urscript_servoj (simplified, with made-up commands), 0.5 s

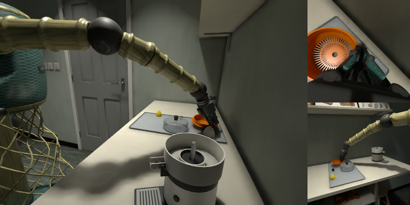R joints 93 19 43 45 113 31 26, 1124 -270 922, 54 2 -84, 2 -100 -1, 4. Torso joints 770. Base. Camera 611 -895 1233, 24 94 -26, 97 -24 2
servoj([1.6308, 0.3241, 0.7535, 0.7918, 1.9742, 0.5337, 0.4454])
rq_move(246)
set_torso([0.770])
set_base([0.000, 0.000, 0.0000])

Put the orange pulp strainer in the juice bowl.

servoj([1.6554, 0.3332, 0.7473, 0.8175, 1.9671, 0.5417, 0.4568])
rq_move(255)
set_base([0.000, 0.000, -0.0003])
